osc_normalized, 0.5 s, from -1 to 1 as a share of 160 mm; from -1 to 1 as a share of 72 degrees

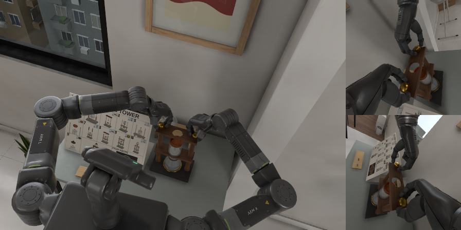R 496 -186 1045, -1 -1 -100, 62 78 -1, 27, tips 15 25 124, 23 68 125, 6 68 126, -10 40 66, -21 39 59. L 512 -36 1046, 0 1 -100, -63 77 1, 27, tips 15 -25 124, 24 -68 126, 6 -68 125, -10 -40 66, -21 -39 60. Base. Camera -253 -151 2037, 64 6 -76, 20 -98 9

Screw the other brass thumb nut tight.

[-0.003, 0.001, 0.001, -0.003, -0.002, 0.731, 0.50, -0.001, 0.019, 0.000, 0.000, -0.012, 0.000, 0.006, -0.024, -0.006, 0.000, 0.000, 0.000, 0.000, 0.000, 0.000, 0.001, -0.001, -0.001, -0.004, -0.001, 0.730, 0.51, 0.001, -0.018, 0.000, 0.000, 0.020, 0.000, 0.000, 0.016, 0.000, 0.000, 0.000, 0.000, 0.000, 0.000, 0.000, 0.000, 0.000, 0.000]
